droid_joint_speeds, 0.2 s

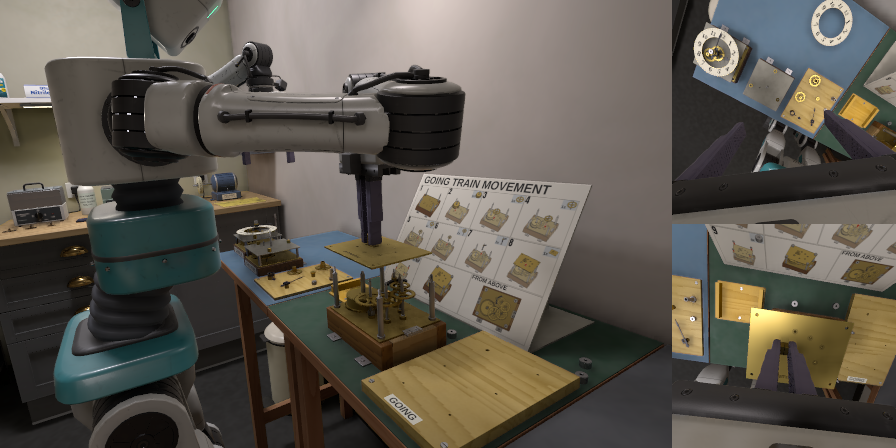R joints 81 46 -73 118 90 -102 71, 394 -179 174, 1 1 -100, 0 -100 -1, 13. L joints 118 57 -87 117 -63 106 -78, 353 239 317, 0 0 -100, 61 -79 0, 128. Torso joints 391. Base. Camera 1 -772 357, 46 86 -21, 87 -49 -7

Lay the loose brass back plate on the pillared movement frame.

[0.00, 0.42, -0.06, 0.22, 0.04, 0.11, -0.18, 1.00, 0.03, -0.02, 0.02, -0.05, 0.03, 0.04, -0.01, 0.00, -0.021, 0.000, 0.000, 0.00]
